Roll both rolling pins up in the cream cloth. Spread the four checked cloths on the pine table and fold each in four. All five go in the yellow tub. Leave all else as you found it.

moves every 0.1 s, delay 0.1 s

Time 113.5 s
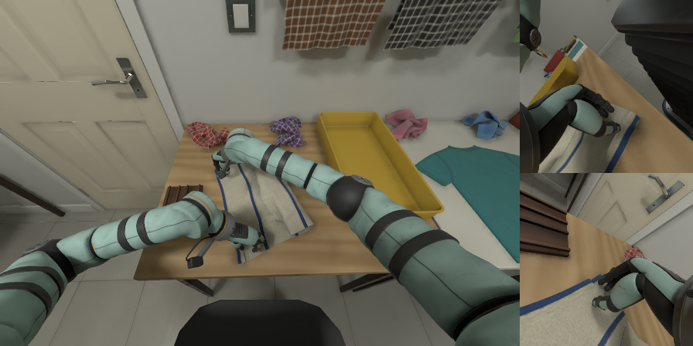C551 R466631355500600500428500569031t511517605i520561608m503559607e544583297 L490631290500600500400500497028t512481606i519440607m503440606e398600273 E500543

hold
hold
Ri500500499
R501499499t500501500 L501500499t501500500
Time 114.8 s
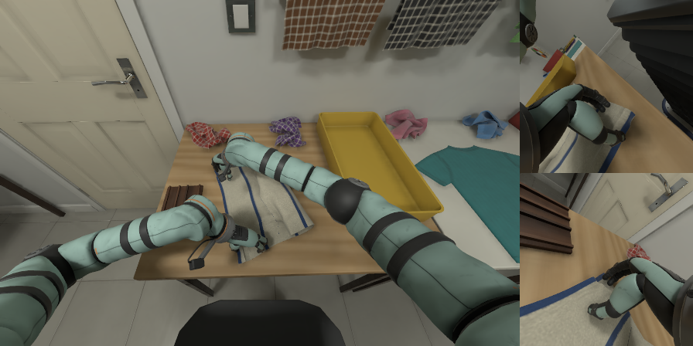C551 R466635355500600501428499569048t512509604i518570605m503569605e543584297 L490635290500600500400500497048t513491604i518430605m503430605e398602271 E500543

hold
L500501499
hold
Ri499499500m500501500
R501500499t500502500i499498500m499499500 Lt500499500
Rt501505500i499496500 L501502499t500494500i500504500m500502500
R502500498t501511499i500493500m500497500 Lt500488499i500507500m500504500
Rt501514499i500491500m500496500 Lt501484498i500510499m500505499
Rt501513498i500491499m500494499 L501501500t501483497i500511498m500506499
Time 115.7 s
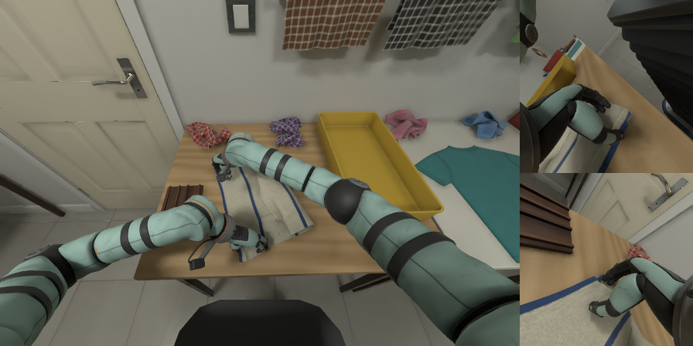C551 R466635355500600500428500569039t513515604i517566605m503568605e543584297 L490635290500600500400500497040t512486604i518434605m503433605e398602271 E500543

R502501499i500493499m500494500 L501501500t501489498i500509499m500506500
Rt500504500 Lt500496500i500505500
R502500498t499498500i500499500m500498500 L501501499t500502501i500500501m500501501
Rt499493502i500503501m500501501 Lt499508502i500496501m500498501
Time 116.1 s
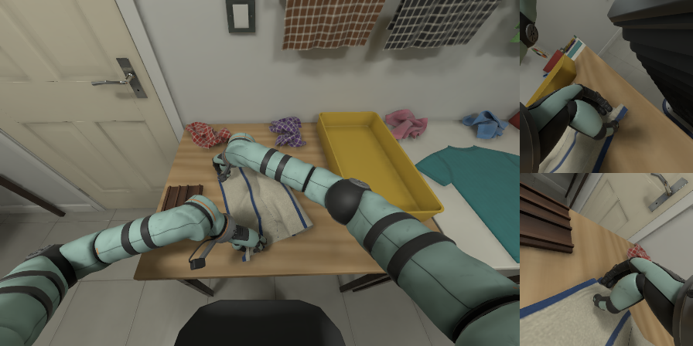C551 R466635355500600501428499569023t514525603i517559604m503562604e543584296 L491635290500600500400500497020t513474602i518443604m503439604e399602271 E500543

Rt499490502i500505501m500502501 Lt499511502i500493501m500497501
Ri500506501 Lt500511501i500492501m500496501
Rt500493501m500502501 Lt500510501i500493501
Rt500493500i501504500m500502500 Lt500509501i500494501m500497501
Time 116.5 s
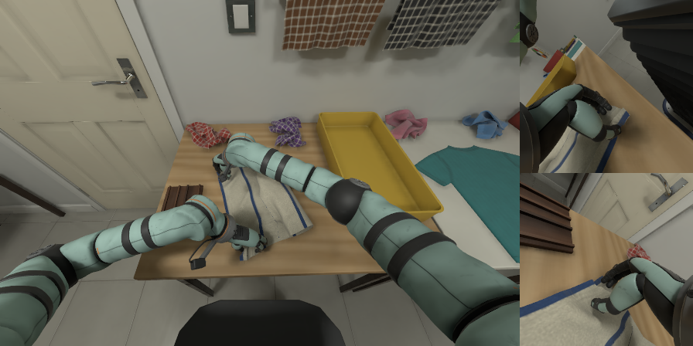C551 R466635355500600500428499569031t513518604i517562605m503563605e543584297 L491635290500600500400500497030t512480604i518439605m503438605e399602271 E500543

Rm500502500 Lt500507501m500497501
Rt500497500i501500500m500500501 Lt500502500i500498500m500498500
R502500499t500501500i500501500m500501500 Lt501494500i500503500m500501500
Rt501509499i499496500m500498500 L501502499t501488498i500507499m500503499
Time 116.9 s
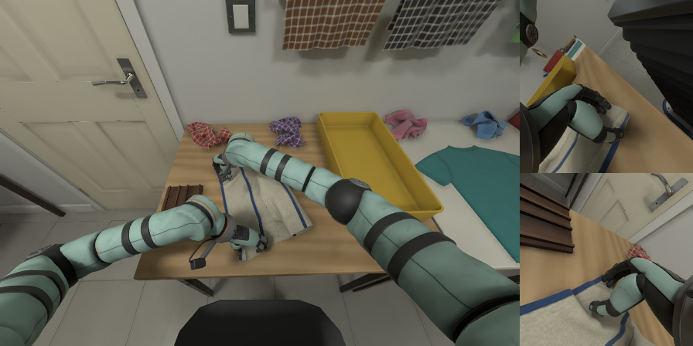C551 R466635355500600500428500569038t512513604i518565605m503564605e543584297 L491635290500600500400500497038t512487604i518436605m503436605e399602271 E500543

R502501499t501516497i499491499m500496499 Lt501482497i500511498m500505499
Rt502523494i499486497m500493498 Lt502478494i500513497m500507498
Rt502524492i500484496m500491498 L500501500i500511498m500506499
R502500498t499491502i500503501m500500501 Lt501494498i500505499
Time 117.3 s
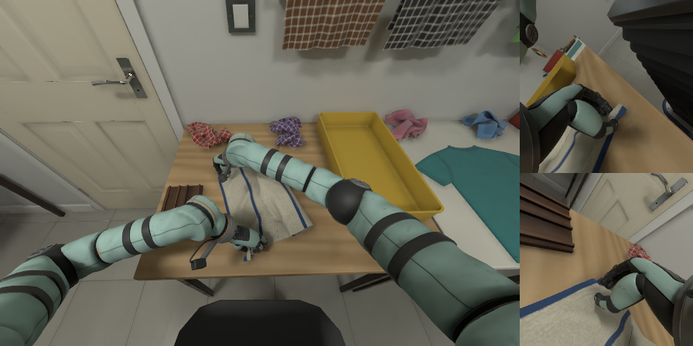C551 R467635355500600500428500569013t514531601i517555603m503559604e544584296 L491635290500600500400500497011t514468601i518447603m503442603e399602271 E500543

Rm500504503 L501500499t500503502i500500501m500502501
R501498499t498480505m500506503 L501499499t499505503
Rt500491502i501507502m500505502 Lt499503502i500500501m500501501
Rt500497501i501505501m500505501 Lt500500501m500502501
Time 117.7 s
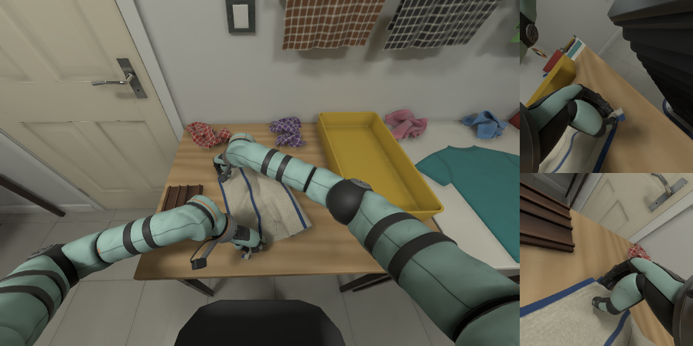C551 R467635355500600500428500569027t512520604i517559605m503559605e544584297 L491635290500600500400500497008t514468602i518449603m503445604e399602271 E500543

Lt500498500i500502500
Lt500497500m500502500
Rm500502501 Lt500499500i500501500
Lt500502501i500499501m500500501
Ri500501500 Lt499503501
Rm500501501 Lt499504501i500498501
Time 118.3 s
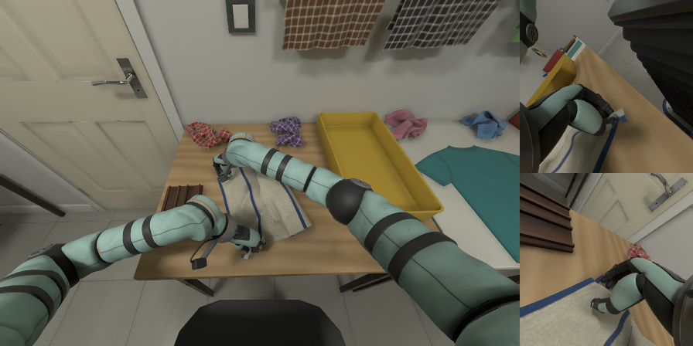C551 R467635355500600501428500569031t512518605i518562606m503562606e544584297 L491635290500600500400500497007t513468603i518450604m503447604e399602271 E500543

Ri499500500
Rt500506500i500495500m500495500 L500499499t500495498i500503499m500503499
R500499499m500494500 Lt502483493i500510496m500507498
R501498499i500494500 L500498499t504473486i499518492m500510496
R501497499t500505500i500494500m500494500 L500496499t503476487
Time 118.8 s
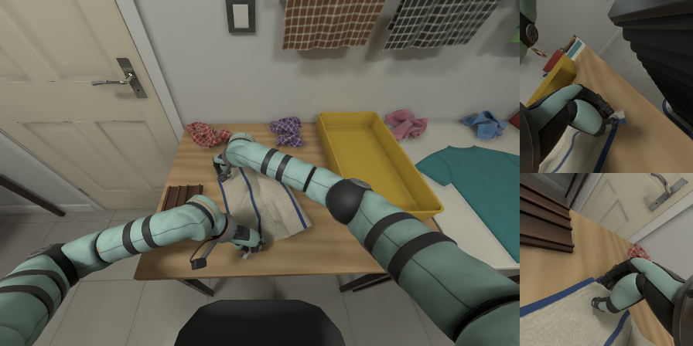C551 R467634355500600500428500569025t513521605i518559606m503558606e544584297 L491635290500600500400500497001t513465602i518452604m503449604e399602271 E500543

R501496499t500504500i500494500m500494500 L501495499i499517492m501507497
R501495498t500505500i500494500m500494500 L501495499t503476487m501507497
R501493498t500505500i500494500m500494500 L501494499i500519492m501508497
R501491499t500505500i500494500m500494500 L501492499t504476486i501519491
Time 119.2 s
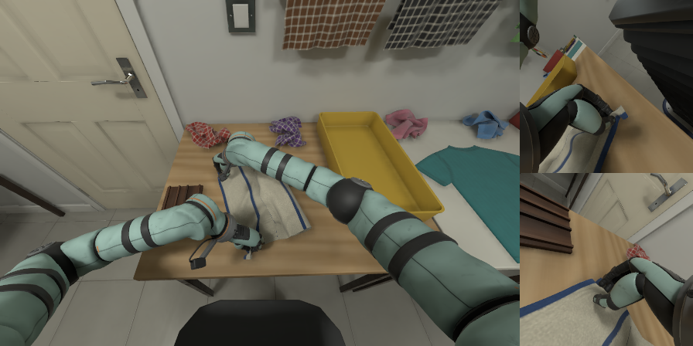C551 R467634355500600500428500569014t513526605i518553606m503552606e544584296 L491634290500600500400500497000t513464602i516452604m504452603e399601272 E500543

R501490499t500505500i500494500m500494500 L500490499t504475486i501520491m500508497
R501488498t500505500i500493500m500494500 L500488499
R500489498t500506499i500493499m500494499 L501490499i500520490m500509496
Rt500506499i500493498m500494499 L501495499t503474485i498521490
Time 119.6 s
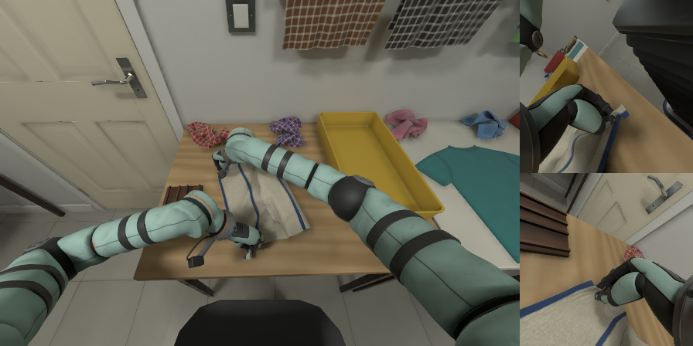C551 R467630355500600500428500569000t513532605i518546606m503545606e545583297 L491630290500600500400500497000t514464602i518452605m504452604e399599274 E500543

R501497499t500507499m500494499
Rt501515495i498490496m501494497
Rt503528487i497482492m501490494
Rt505538478i496475486m501486491 Lm500509496
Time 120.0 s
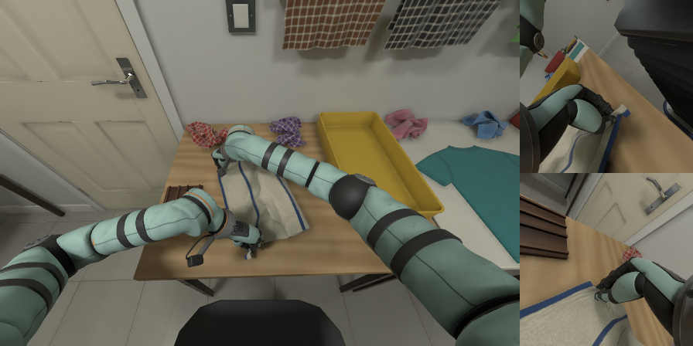C551 R467628355500600500428500569000t512532606i518543606m504542607e545582298 L491629290500600500400500497000t514464602i518452605m504453604e399598274 E500543

hold
hold
hold
Lm500509495
R502497499 L501497499
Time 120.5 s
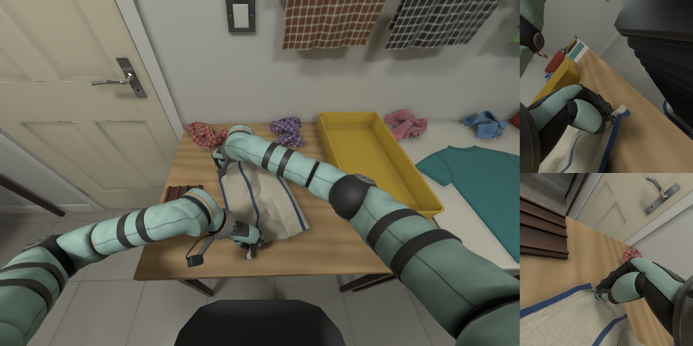C551 R467628355500600500428500569000t513533605i518542605m504542606e545582298 L491629290500600500400500497000t514464602i518452605m504453604e399598274 E500543

R503495500 L503494499
R504492501 L504492500
R505489501 L505490501
R506488501 L506489501
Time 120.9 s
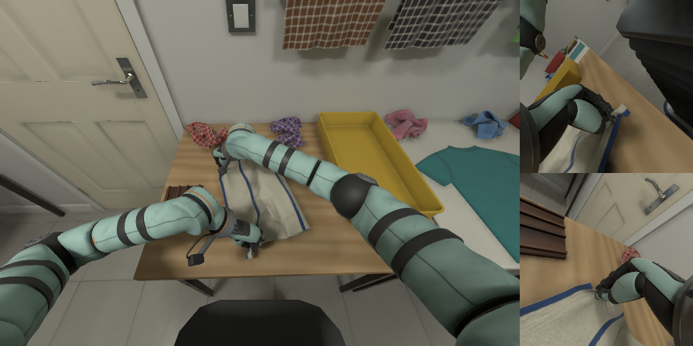C551 R467627355500600500428500569000t513533605i518542605m504542606e546582298 L492627290500600500400500497000t514464602i518452605m504453604e399598276 E500543

R506488501 L506488501
R507488502 L506488501
R507488502 L506488501
R505489501 L505490500
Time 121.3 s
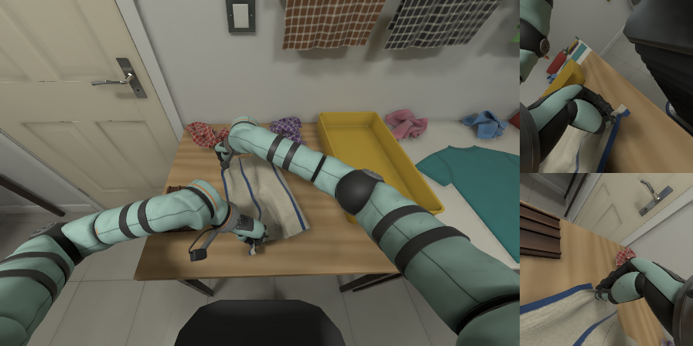C551 R470622356500600500428500569000t513533605i518542605m504542606e548580299 L494622291500600500400500497000t514464602i518452605m504453604e401595280 E500543

R504491500 L504492500
R503494500 L503494500
hold
hold
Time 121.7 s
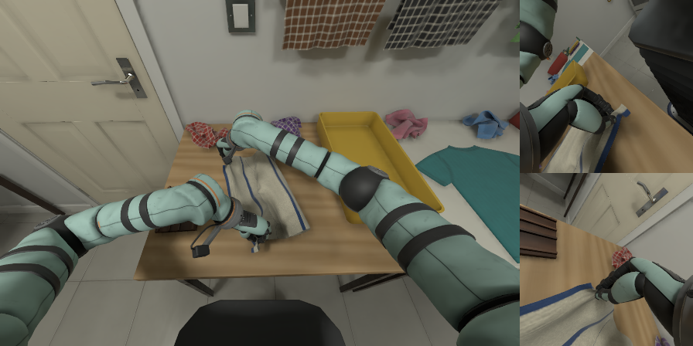C551 R472619357500600500428500569000t513533605i518542605m504542606e550579300 L496619291500600500400500497000t514464602i518452605m504453604e403593282 E500543

hold
hold
hold
hold
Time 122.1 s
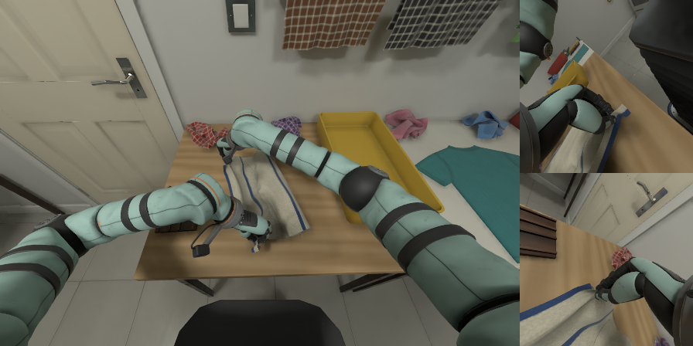C551 R472619357500600500428500569000t513533605i518542605m504542606e550579300 L496619291500600500400500497000t514464602i518452605m504453604e403593282 E500543

hold
hold
hold
hold
hold
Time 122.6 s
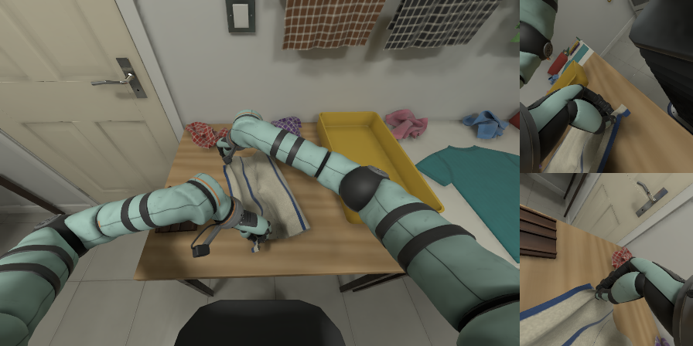C551 R472619357500600500428500569000t513533605i518542605m504542606e550579300 L496619291500600500400500497000t514464602i518452605m504453604e403593282 E500543

R503495504500500501500 L503495500
R505491510500500502500 L506491502499500502500
R508488514499500502500 L509488503499500503500
R511486515499500502500 L512485504499500503500e516490517
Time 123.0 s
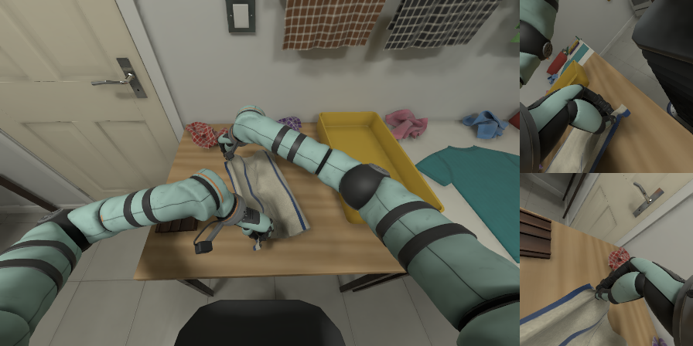C551 R473617360498600500428499569000t513533605i518542605m504542606e550577300 L497617292498600499400498497000t514464602i518452605m504453604e405592285 E500543

R514484513500500503500 L514484505499500504500e519488518
R515484510500500503500 L517484505499500504500
R517484508499500503500 L519484505498500504500
R519484506499500503500 L521484504498500503500
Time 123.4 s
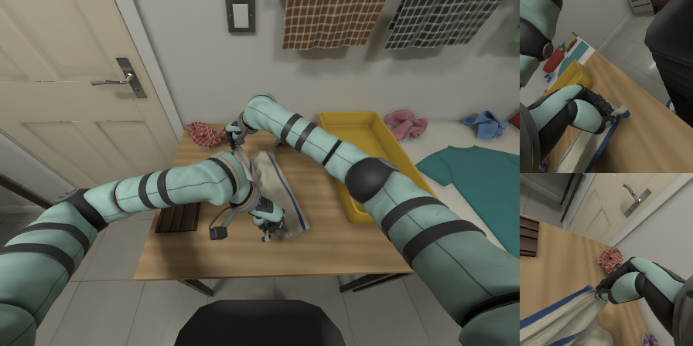C551 R479611366494600498427497569000t513533605i518542605m504542606e552574301 L503611295492600497400492497000t514464602i518452605m504453604e412586292 E500543

R520486506499501503500 L522486505499500503500
R520490506499500503500 L522490505499500504500
R521492506499500503500 L523492505498500504500
R522493507499500503500 L524494506498500504500
